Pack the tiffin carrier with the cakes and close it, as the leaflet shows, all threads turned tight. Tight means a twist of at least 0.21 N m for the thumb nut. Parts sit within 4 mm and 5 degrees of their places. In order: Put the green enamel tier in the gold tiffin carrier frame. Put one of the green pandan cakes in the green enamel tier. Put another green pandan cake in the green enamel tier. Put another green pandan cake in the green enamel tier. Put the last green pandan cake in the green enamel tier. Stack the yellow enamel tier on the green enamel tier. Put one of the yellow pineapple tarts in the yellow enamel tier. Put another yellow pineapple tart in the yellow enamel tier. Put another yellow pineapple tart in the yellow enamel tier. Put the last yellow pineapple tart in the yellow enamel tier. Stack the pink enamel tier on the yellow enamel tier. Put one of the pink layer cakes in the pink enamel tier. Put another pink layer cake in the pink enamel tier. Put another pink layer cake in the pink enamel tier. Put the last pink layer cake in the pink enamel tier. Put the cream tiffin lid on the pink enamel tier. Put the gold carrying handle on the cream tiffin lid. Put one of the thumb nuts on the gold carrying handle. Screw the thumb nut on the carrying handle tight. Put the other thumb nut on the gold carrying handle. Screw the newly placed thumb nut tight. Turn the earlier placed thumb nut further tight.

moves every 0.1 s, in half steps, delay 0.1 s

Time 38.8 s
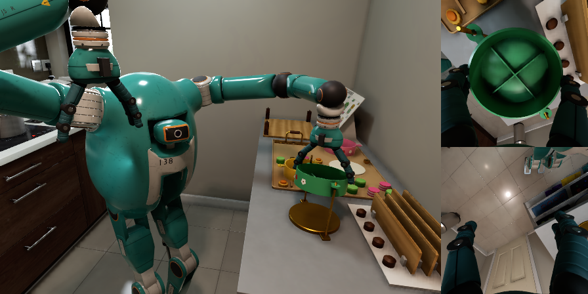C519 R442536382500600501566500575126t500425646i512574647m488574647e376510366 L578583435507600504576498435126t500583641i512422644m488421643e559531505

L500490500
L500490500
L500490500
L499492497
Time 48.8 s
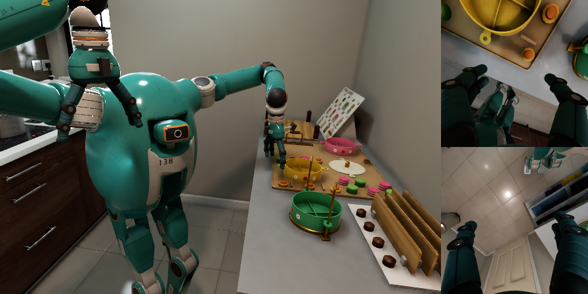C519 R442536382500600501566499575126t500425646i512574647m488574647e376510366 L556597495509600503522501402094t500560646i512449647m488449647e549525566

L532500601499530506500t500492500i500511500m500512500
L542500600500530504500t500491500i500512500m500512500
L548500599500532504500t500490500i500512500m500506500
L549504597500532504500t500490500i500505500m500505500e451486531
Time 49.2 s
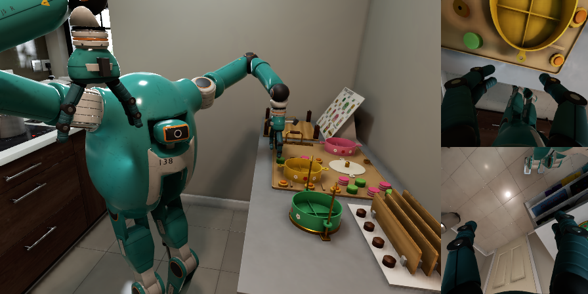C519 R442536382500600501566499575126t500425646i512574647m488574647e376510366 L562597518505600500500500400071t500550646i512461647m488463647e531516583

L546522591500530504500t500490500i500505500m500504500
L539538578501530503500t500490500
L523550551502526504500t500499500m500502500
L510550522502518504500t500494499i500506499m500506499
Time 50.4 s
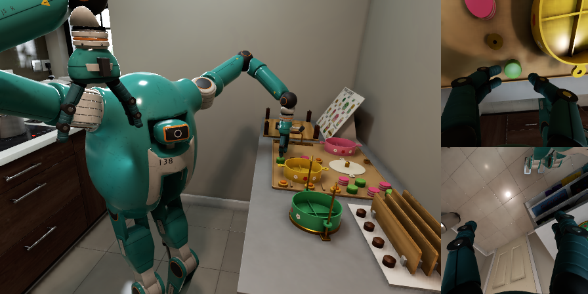C519 R442536382500600501566500575126t500425646i512574647m488574647e376510366 L573610540500600500468500405045t500532645i512470646m488470646e527516586

L503536499
L500522500
hold
hold
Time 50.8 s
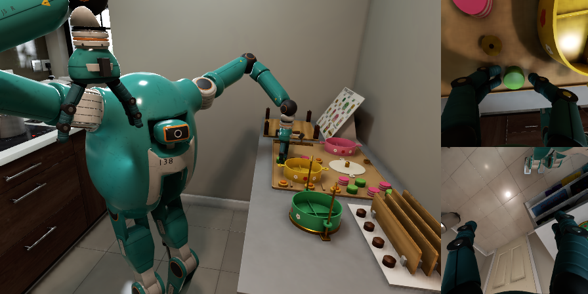C519 R442536382500600501566500575126t500425646i512574647m488574647e376510366 L574617540499600500468500405045t500532645i512470646m488470646e531518584

hold
Lt500495500i500505500m500504500
hold
Lt500495500m500504500
Lt500495500i500505500m500504500
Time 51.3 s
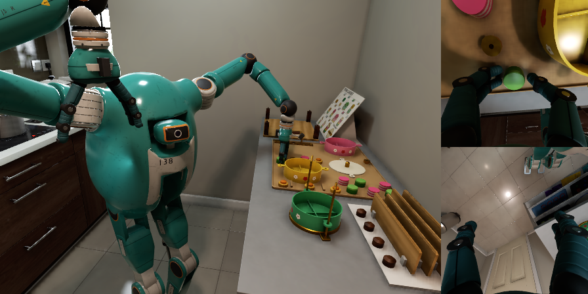C519 R442536382500600501566500575126t500425646i512574647m488574647e376510366 L574618540500600500468500405039t500529645i512473646m488472646e531518584

Lt500495500i500505500m500504500
Lt500495500m500504500
Lt500501500i500505500m500499500
Li500505500
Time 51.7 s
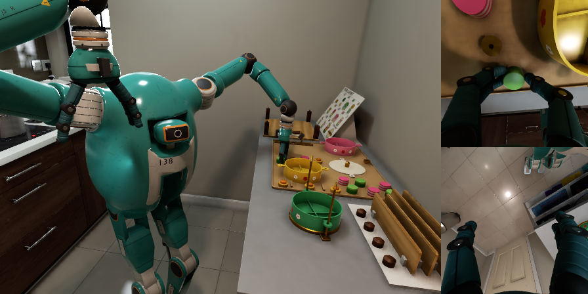C519 R442536382500600501566500575126t500425646i512574647m488574647e376510366 L574617540500600500468500405031t500525646i512478646m488474647e531518584

hold
Lt500495499i500500499m500503500
Lt500492498i500501499m500505499
Lt500493498m500504499
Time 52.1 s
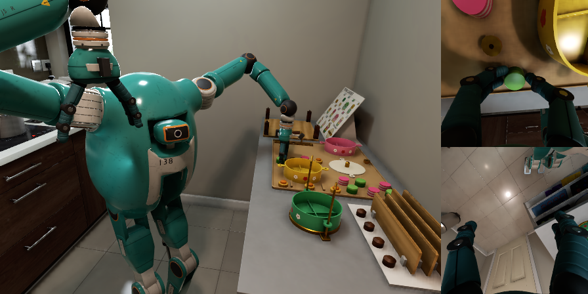C519 R442536382500600501566500575126t500425646i512574647m488574647e376510366 L574617540500600500468500405032t500526646i512481647m488474647e531518584

L498484499t500495499i500503499
L499458497i500504499m500505499
L498432487501502498500t500495499i500505499
L495414469500508500500
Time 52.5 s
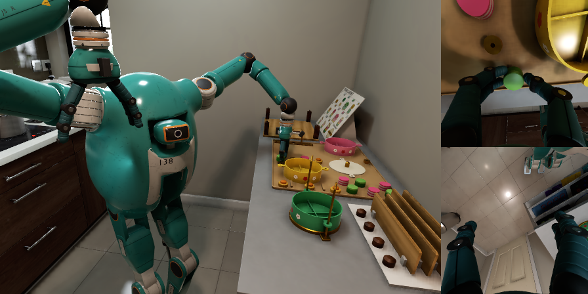C519 R442536382500600501566500575126t500425646i512574647m488574647e376510366 L574613540500600500468500405028t500523645i512481646m488475646e529517585

L492412448500514500500t500494498m500505499
L486428426500514500500t500493498i500505499m500506499
L482444410500514500500t500492498
L482454403501516503500i500506498m500506498
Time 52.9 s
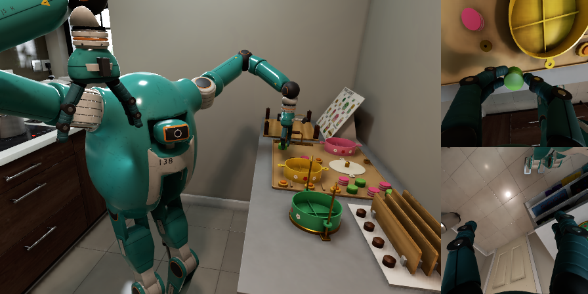C519 R442536382500600501566500575126t500425646i512574647m488574647e376510366 L572595529501600500460500408027t500523645i512482646m488476646e528515585

L481456400501516503500t500492498m500507498
L482458403500514500500i500507498
L483458401500514500500
L484460399500516500500e561508427
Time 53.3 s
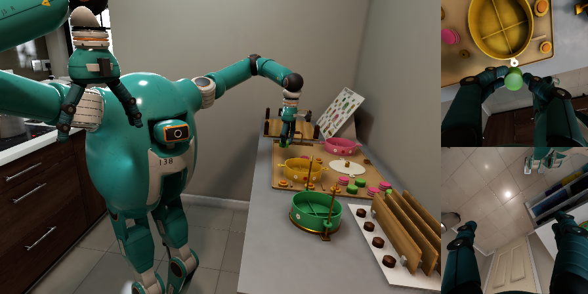C519 R442536382500600501566500575126t500425646i512574647m488574647e376510366 L568585508500600500450500413025t500522645i512482646m488477646e540520576

L484462399500516500500e555506421
L487460398498514499500e550506413
L491466399499514502500e546506404
L497466397500514500500
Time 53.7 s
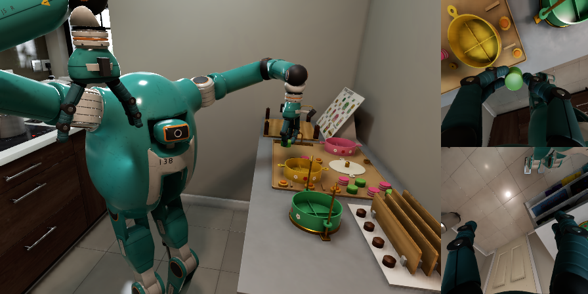C519 R442536382500600501566500575126t500425646i512574647m488574647e376510367 L564577485500600500441500419024t500522645i512483646m488477646e552522559

L502474396500514500500
L511476392498516499500
L522490394498516499500
L532506398498514499500
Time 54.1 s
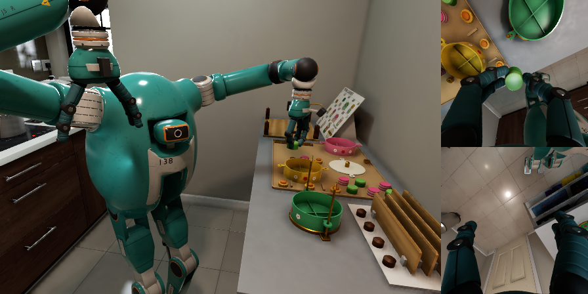C519 R442536382500600501566500575126t500425646i512574647m488574647e376510366 L564570462500600500432500427024t500521645i512483646m488478646e559523535

L534532413500514500500
L529562429499516497500
L521588454499512497500
L510602480e505542484
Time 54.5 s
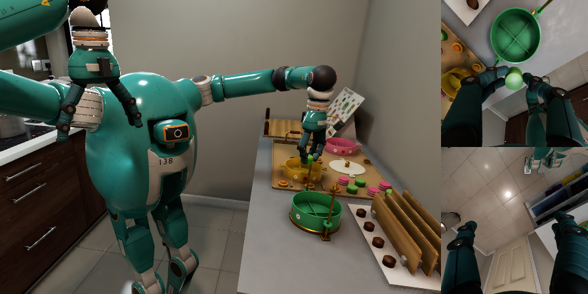C519 R442536382500600501566500575126t500425646i512574647m488574647e376510366 L570577442499600500424500435024t500521645i512483646m488478646e560528515

L503598495e504538500
L500576500
L500548500
L499520502
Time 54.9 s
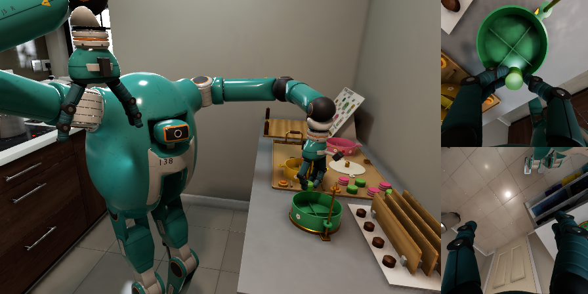C519 R442536382500600501566500575126t500425646i512574647m488574647e376510366 L572597439500600500423500437024t500521645i512483646m488478646e561536513

hold
hold
L500500500
L500510500
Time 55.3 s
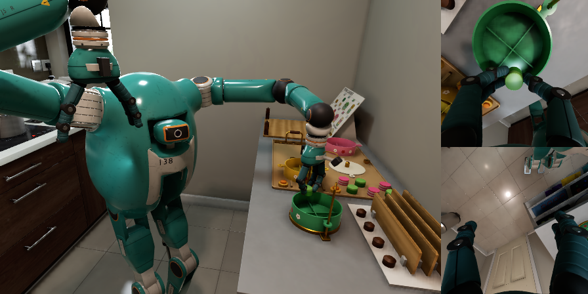C519 R442536382500600501566500575126t500425646i512574647m488574647e376510366 L572599439500600500423500437024t500521645i512483646m488478646e561537513

L500528500
L500544500
L500550500
L500544500
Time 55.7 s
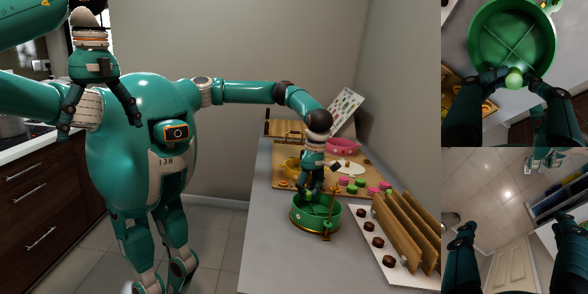C519 R442536382500600501566500575126t500425646i512574647m488574647e376510366 L572605439500600500423500437024t500521645i512483646m488478646e561540513

L498530499499502502500
L500520500
L500514500
L500510500
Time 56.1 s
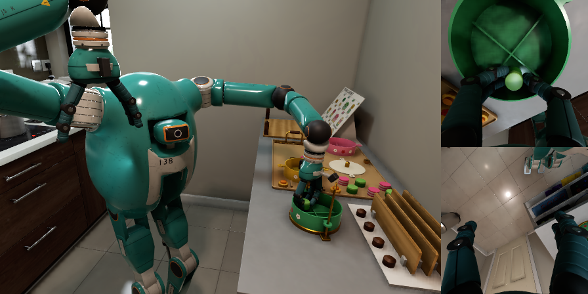C519 R442536382500600501566500575126t500425646i512574647m488574647e376510366 L572612439499600500422499437024t500521645i512483646m488478646e561544512

hold
hold
hold
Lt500496499i500503499m500503499
Lt500499500i500501500m500501500
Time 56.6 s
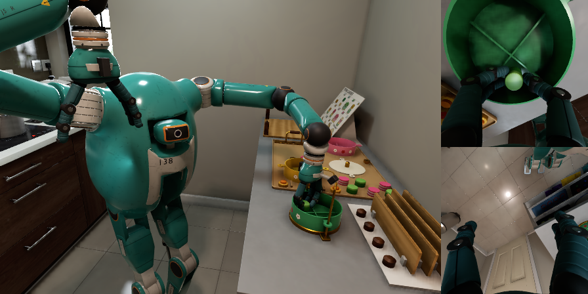C519 R442536382500600501566500575126t500425646i512574647m488574647e376510366 L572614439499600500422499437024t500521645i512483646m488478646e561545512

Lt500502500i500498500m500498500
Lt500503500i500497500m500497500
Lt500504500i500496500m500496500
hold
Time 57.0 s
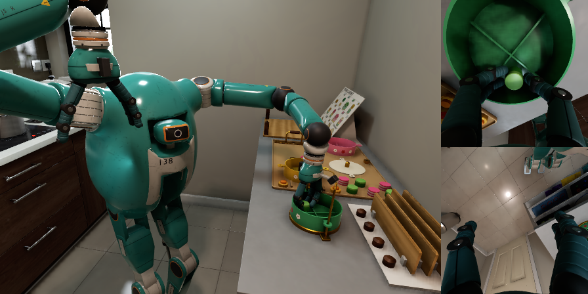C519 R442536382500600501566500575126t500425646i512574647m488574647e376510366 L572614439499600500422499437029t500524645i512481646m488475646e561545512

Li500494500
Lt500501500m500501500
Lt500501500i500496500m500501500
hold
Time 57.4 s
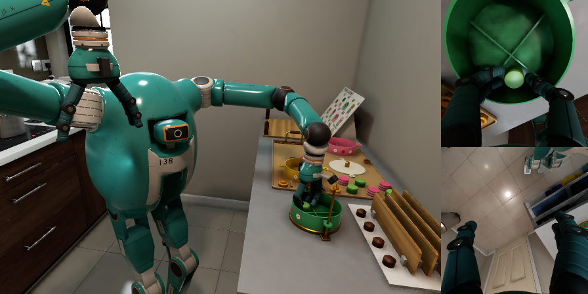C519 R442536382500600501566500575126t500425646i512574647m488574647e376510366 L572614439499600500422499437035t500527646i512475646m488474646e561545512

Lm500500501
Li500499500m500499500
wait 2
L502472501t500504500i500496500m500496500
L502440501i500496500
L500412500t500504500
L500398500
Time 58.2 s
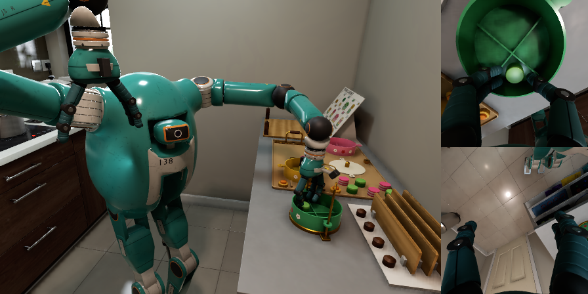C519 R442536382500600501566500575126t500425646i512574647m488574647e376510366 L572607439500600500422499437041t500530646i512471646m488471646e561542513

L500392500
L502396501500496500500
L502414508500486500500
L504430516500474500500
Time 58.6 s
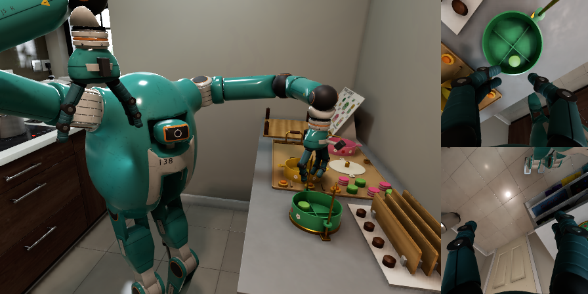C519 R442536382500600501566500575126t500425646i512574647m488574647e376510366 L572585440500600499423499436045t500532646i512470646m488470646e561531513

L506446529503466499500
L507454539502462501500
L509468550500462500500
L510480557500462500500e497480555
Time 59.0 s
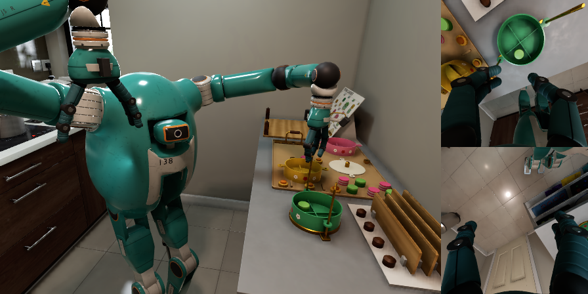C519 R442537382500600501566500575126t500425646i512574647m488574647e376510366 L573571446500600500440499420045t500532646i512470646m488470646e560525518

L512494561500462500500
L512500561500462500500
L511508563502462501500
L511510563502462501500
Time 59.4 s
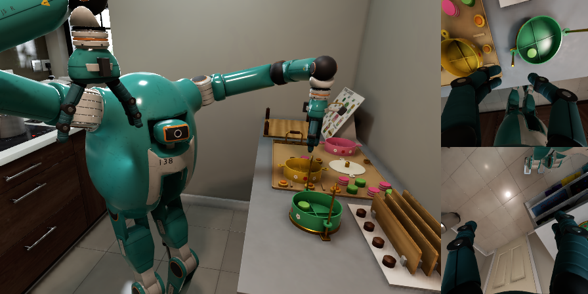C519 R442536382500600501566500575126t500425646i512574647m488574647e376510366 L575569459500600499466499406045t500532646i512470646m488470646e560522531

L510514560500462500500
L510516560500462500500
L510518560501462503500
L510520560501462503500
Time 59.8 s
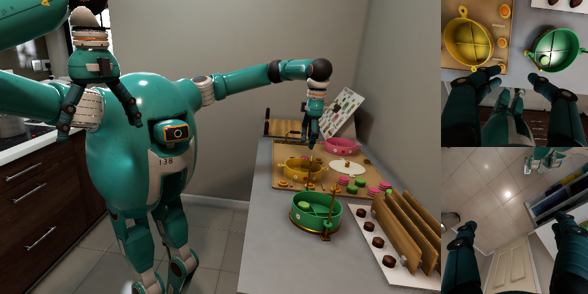C519 R442536382500600501566499575126t500425646i512574647m488574647e376510366 L578572472500600500494500400045t500532646i512470646m488470646e558522544

L510520560500462500500
L510520557500464500500
L510522557500464500500
L510524557502462501500
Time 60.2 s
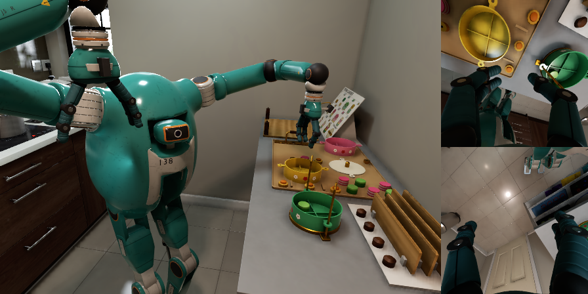C519 R442536382500600501566499575126t500425646i512574647m488574647e376510366 L580576485500600499523499403045t500532646i512470646m488470646e554523555

L511524558502462501500
L511522558500462500500
L510524557500462500500
L510526557500462500500
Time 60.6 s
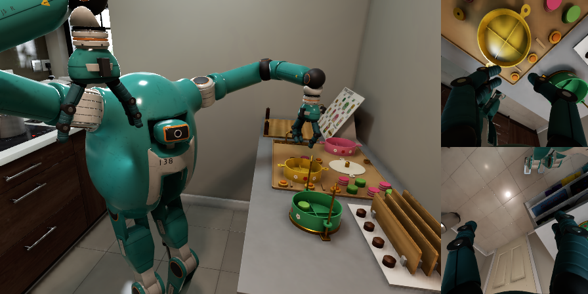C519 R442536382500600501566500575126t500425646i512574647m488574647e376510366 L583581498500600500550500414045t500532646i512470646m488470646e549522565

L510524557500462500500
L510524557500464500500
L510524557500464500500
L510524557502462501500
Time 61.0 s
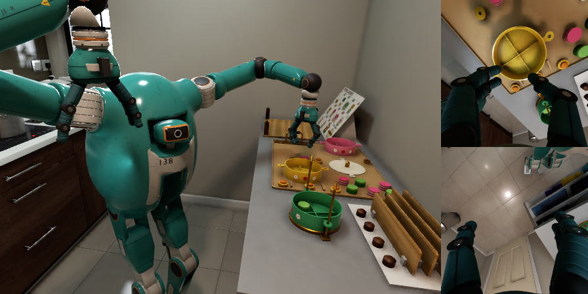C519 R442536382500600501566500575126t500425646i512574647m488574647e376510366 L585587511500600499573500431045t500532646i512470646m488470646e543521573

L510524557502462501500
L511526556500462500500
L510526557500462500500
L510524557500462500500
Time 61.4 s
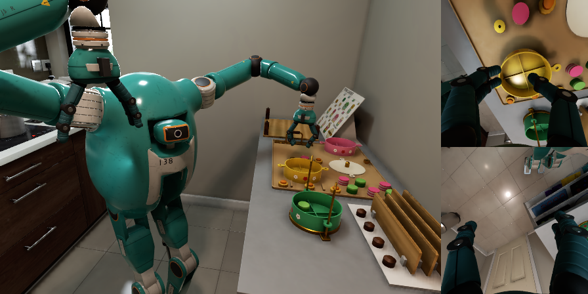C519 R442536382500600501566500575126t500425646i512574647m488574647e376510366 L587592524500600500589500455045t500532646i512470646m488470646e538520578

L510524557500462500500
L510524557500462500500
L510522553500466500500
L509518543503472499500
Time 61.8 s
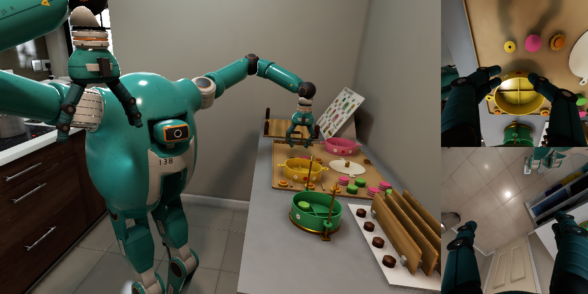C519 R442536382500600501566500575126t500425646i512574647m488574647e376510366 L590598536500600499599500483045t500532646i512470646m488470646e534519582

L504512524502484501500
hold
hold
hold
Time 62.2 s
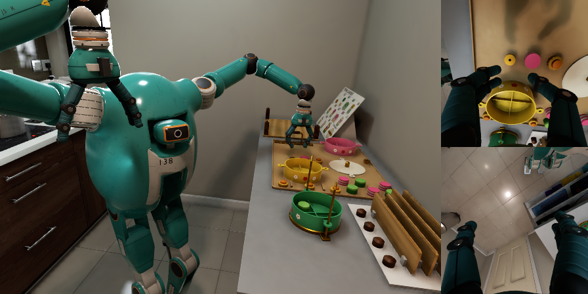C519 R442536382500600501566500575126t500425646i512574647m488574647e376510366 L591600542499600500600501497045t500532646i512470646m488470646e533518582

B500500498
B500502490
B499504478
B499506466
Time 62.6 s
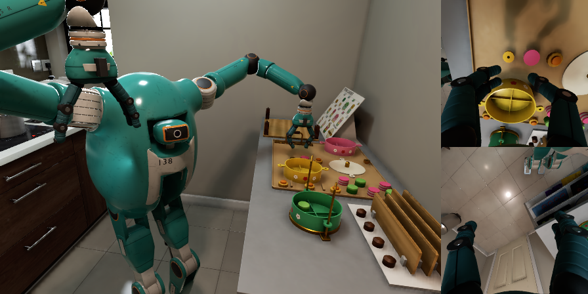C519 R440537382500600501568499574126t500425646i512574647m488574647e375510367 L592600539499600500600501494045t500532646i512470646m488470646e535518581

B499508456
B500510447
B500512439
B499513432
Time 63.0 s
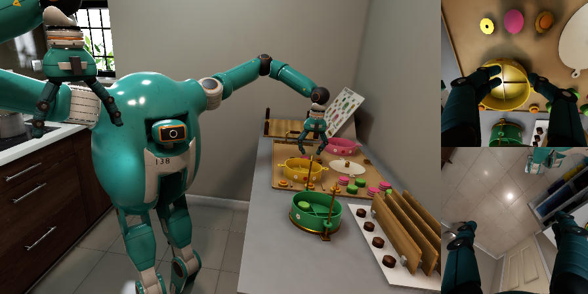C519 R428536385500600501577499563126t500425646i512574647m488574647e362510379 L601600520499600500598501480045t500532646i512470646m488470646e548518571

B499513427
B499514425
B499514423
B499514424
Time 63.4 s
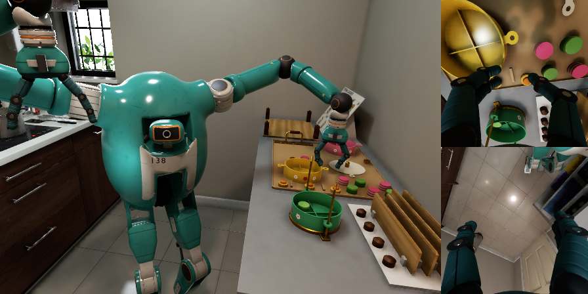C519 R409536395500600501590499544126t500425646i512574647m488574647e345510402 L608600487499600500591501459045t500532646i512470646m488470646e568518549

B500514426
B500513431
L500500500 B499511436
B499510443
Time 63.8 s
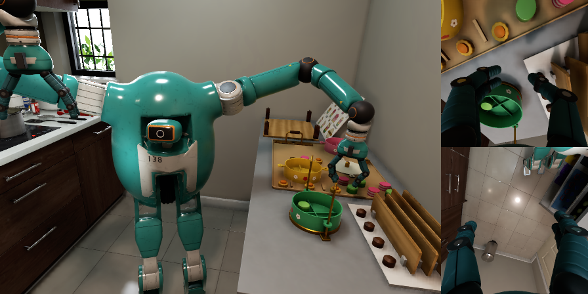C519 R394536407500600501597500524126t500425646i512574647m488574647e332510430 L608600453499600500580501439045t500532646i512470646m488470646e583518522

L499498502498500499500 B499509451
L500500500 B500507462
B500505473
B500503484
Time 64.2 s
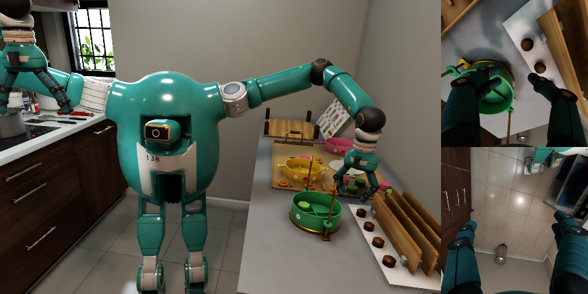C519 R386536417500600501600500510126t500425646i512574647m488574647e327510450 L604600433500600500570500429045t500532646i512470646m488470646e589518503

hold
hold
hold
hold
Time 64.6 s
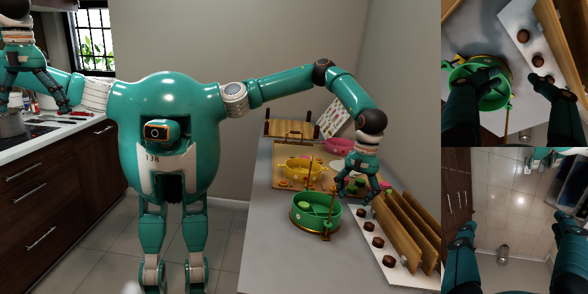C519 R385536418500600501600500508126t500425646i512574647m488574647e327510453 L603600430500600500569500428045t500532646i512470646m488470646e590518499

L512482507
L526466518
L550472533
L571490548
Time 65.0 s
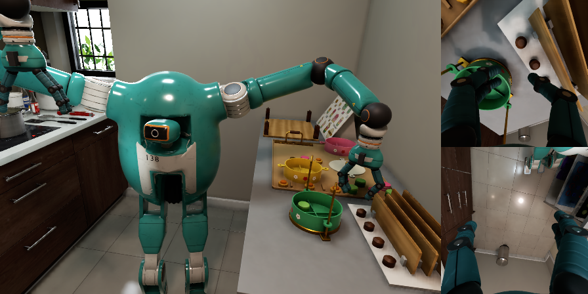C519 R385536418500600501600500508126t500425646i512574647m488574647e327510453 L607596433500600500569500428045t500532646i512470646m488470646e589517501

L584500558500502500500
L585500556
L585500556
L584500558501500498500
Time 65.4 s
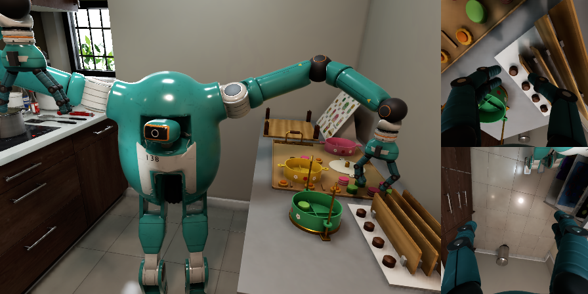C519 R385536418500600501600500508126t500425646i512574647m488574647e327510453 L626595445499600500569500427045t500532646i512470646m488470646e588515505

L584500558
L584500558
L584502558501502498500
L583504555
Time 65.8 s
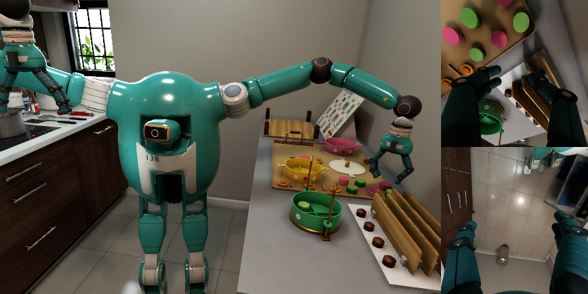C519 R385536418500600501600500508126t500425646i512574647m488574647e327510453 L644595458499600500568500427045t500532646i512470646m488470646e589517504

L577522551
L566542545
L542550528
L518544513
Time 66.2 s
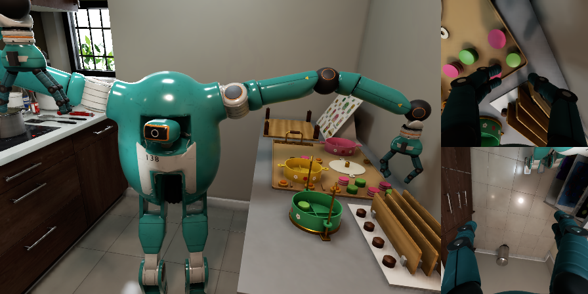C519 R385536418500600501600500508126t500425646i512574647m488574647e327510453 L659602468499600500568500427045t500532646i512470646m488470646e592525495

L504526505
L502508501501500498500
L500500500
hold
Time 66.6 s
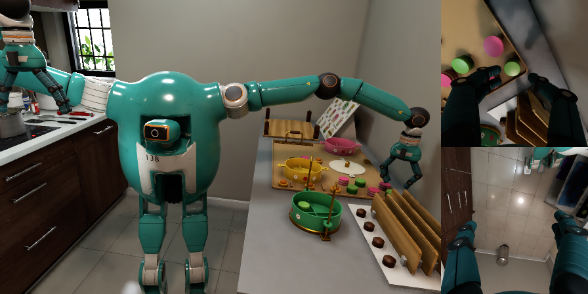C519 R385536418500600501600500508126t500425646i512574647m488574647e327510453 L661606468500600500568500426045t500532646i512470646m488470646e593529492

hold
L493522500500512500500t500499500
L487544499500522500500t500495499i500503500m500503500
L490552501500526500500t500498500i500502500m500502500
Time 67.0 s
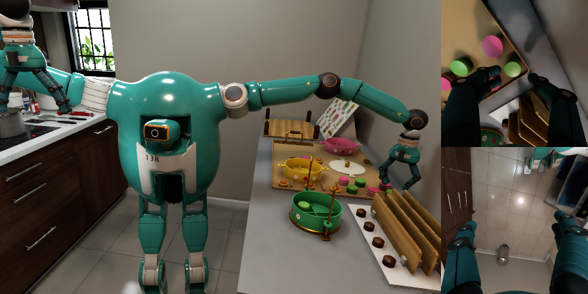C519 R385536418500600501600500508126t500425646i512574647m488574647e327510453 L660610468500600500563500422044t500531646i512470646m488470646e593529493

L497546501498522499500t500494499i500505500m500505500
L500528500500514500500t500501500i500500501m500500501
Li500499500m500499500
hold
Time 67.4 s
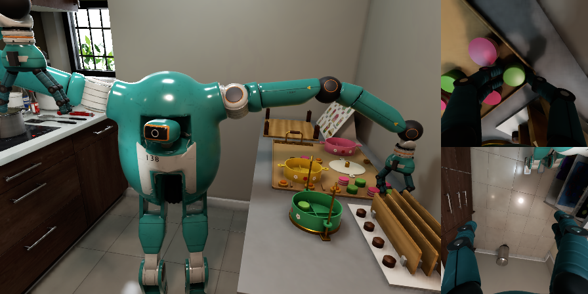C519 R385536418500600501600500508126t500425646i512574647m488574647e327510453 L659618468500600500552500415038t500528645i512473647m488473647e593532492

hold
Lt500497500i500505500m500505500
Lt500496500i500505500m500505500
hold
Lt500496500i500505500m500505500
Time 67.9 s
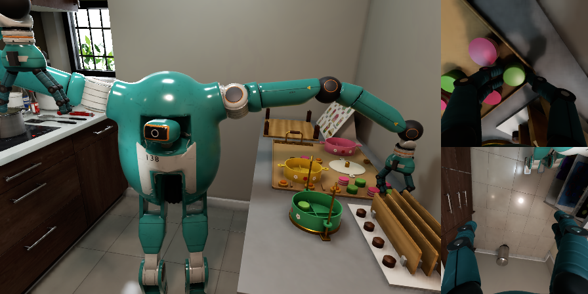C519 R385536418500600501600500508126t500425646i512574647m488574647e327510453 L659617468500600500552500415035t500527645i512475647m488475646e593532491

Lt500501500i500499500m500505500
hold
Lt500499500i500501500m500500499
Lt500494499i500504499m500501499
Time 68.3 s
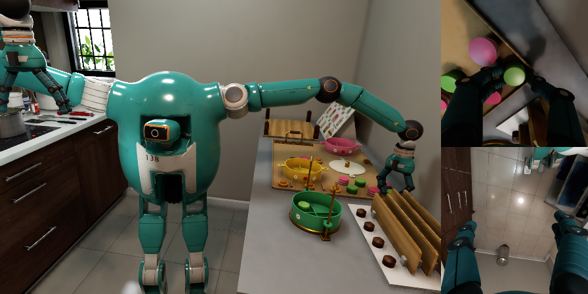C519 R385536418500600501600500508126t500425646i512574647m488574647e327510453 L659617468500600500552500415033t500527645i512475647m488479647e593532491

Lt500492498i500507499m500503499
Lt500494499i500505499
L500496500i500506499
L500474500t500495499m500504499
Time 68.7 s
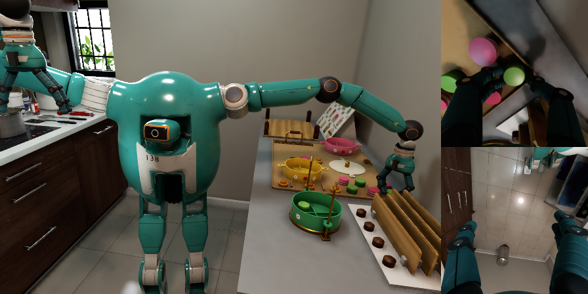C519 R385536418500600501600500508126t500425646i512574647m488574647e327510453 L659617468500600500552500415030t500525645i512476647m488479646e593532491

L498448499
L490422494t500494498m500504499
L477410488499502502500
L453420476499504502500
